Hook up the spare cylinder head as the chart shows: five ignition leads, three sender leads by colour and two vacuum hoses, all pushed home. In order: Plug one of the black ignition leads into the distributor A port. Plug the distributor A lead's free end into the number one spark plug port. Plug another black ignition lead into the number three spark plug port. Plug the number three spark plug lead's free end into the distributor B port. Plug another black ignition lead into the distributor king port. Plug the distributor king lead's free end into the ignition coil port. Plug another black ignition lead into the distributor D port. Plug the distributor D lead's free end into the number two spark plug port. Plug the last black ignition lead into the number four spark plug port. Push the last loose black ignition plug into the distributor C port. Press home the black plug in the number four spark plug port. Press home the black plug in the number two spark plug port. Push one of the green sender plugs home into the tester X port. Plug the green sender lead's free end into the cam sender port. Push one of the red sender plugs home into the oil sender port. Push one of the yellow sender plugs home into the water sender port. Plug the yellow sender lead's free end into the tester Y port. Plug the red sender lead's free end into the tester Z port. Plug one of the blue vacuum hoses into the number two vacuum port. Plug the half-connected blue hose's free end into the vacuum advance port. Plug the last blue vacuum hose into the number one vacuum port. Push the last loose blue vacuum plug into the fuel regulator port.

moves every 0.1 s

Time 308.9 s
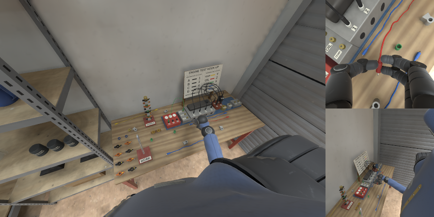C549 R590729392518590539577511437004t500485657i515511659m485513659e595687237

R486483482516477489500e560471456
R485482481516477489500e541474455
R484481480517477488500e537473458
R483480481518477487500e538470463
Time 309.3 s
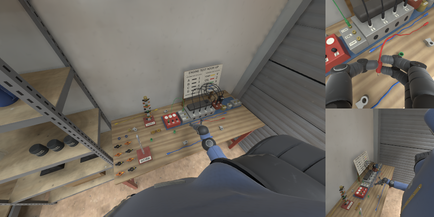C549 R583720385514575565596506471004t500485657i515511659m485513659e617676221

R481484498519486488500e510489481
R479492523518501492500
R477498542517511495500
R473501550520515494500
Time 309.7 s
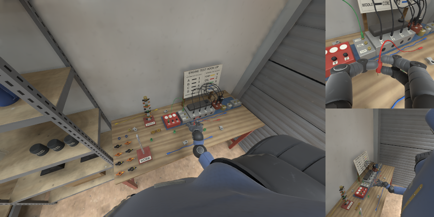C549 R575716393519555581597500477004t500485657i515511659m485513659e606680221

R471502553523517492500e412536546
R472502551524518490500e417528554
R474500549523517489500e423520559
R477501547520515488500e431513563
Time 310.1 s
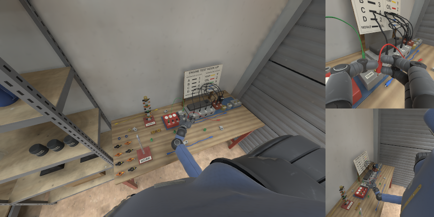C549 R566716414543524587589500455004t500485657i515511659m485513659e574692241

R483504547517514488500
R491509545512511490500e440501559
R502514536504506495500e459498541
R511516525498502498500e484497526
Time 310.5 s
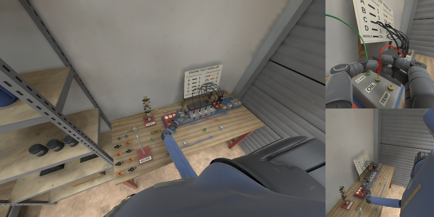C549 R563719432558503582582498442004t500485657i515511659m485513659e552693263

R512512515496500499500e500498517
R508506508497500500500
hold
hold
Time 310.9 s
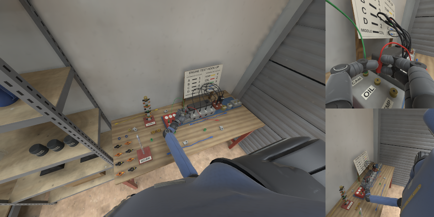C549 R566723437558505581581495442004t500485657i515511659m485513659e551693268

hold
hold
R500500499500501500500
R500502499501503499500
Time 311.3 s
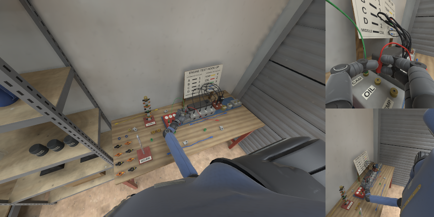C549 R566723437558506581581495442004t500485657i515511659m485513659e551693268

R499504499501504498500
R499504499501505498500
R500504499501505499500
R500502499502504499500
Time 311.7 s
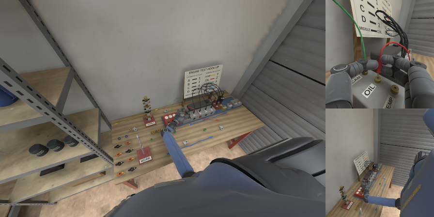C549 R566726437564503577577494437004t500485657i515511659m485513659e546692272

R500502499
R500502499500501500500
R501502500
R501502501
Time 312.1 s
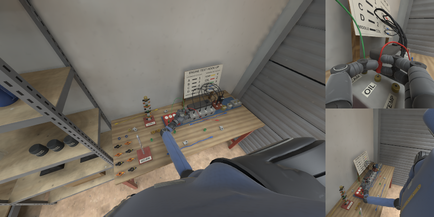C549 R567727437565502576576494435004t500485657i515511659m485513659e544692274

R501502500
R499502499
hold
hold
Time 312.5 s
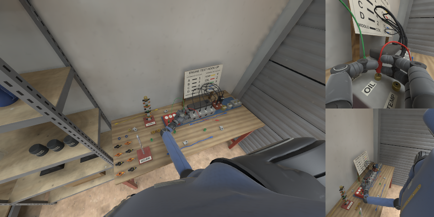C549 R567729437565502576576494435004t500485657i515511659m485513659e543691274

hold
hold
hold
R499502499
R499505499
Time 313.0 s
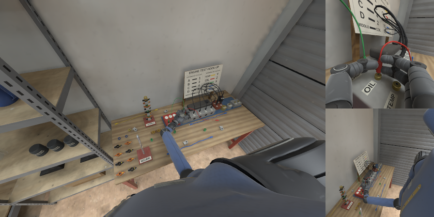C549 R567730437565502576576494435004t500485657i515511659m485513659e543691275

R499507499
R499506499
R499507498
R500508498
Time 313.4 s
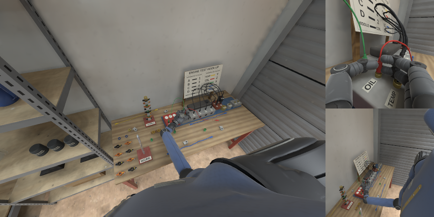C549 R567731438565502576576494435004t500485657i515511659m485513660e543691276

hold
hold
R500502499
R500499499
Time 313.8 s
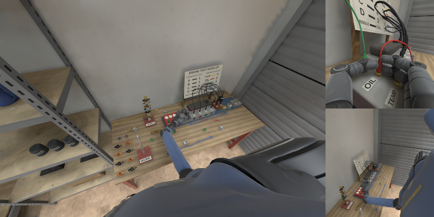C549 R567732438565503576576494435004t500485657i515511659m485513660e543691276

hold
R500499499
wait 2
Rt500512493i500490494m500488494
Rt500506497i500497497m500495497
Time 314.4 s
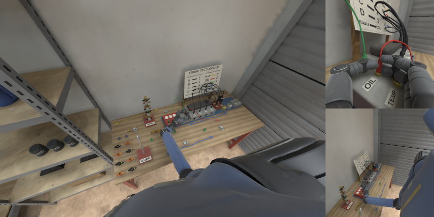C549 R567732437565503576576494435004t500485657i515511659m485513660e543691275

R500498499t500498501i500505500m500503500
Rt500495502i500507501m500505501
Rt500494502i500507501m500505500
Rt500495502m500504500
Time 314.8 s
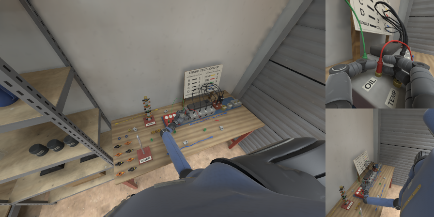C549 R567732437565503576576494435013t500481658i515517660m485517660e543691275

Rt500498500i500502500m500503499
Rm500502500
Rm500501500
Rm500499500
R500497500499500501500t500501500
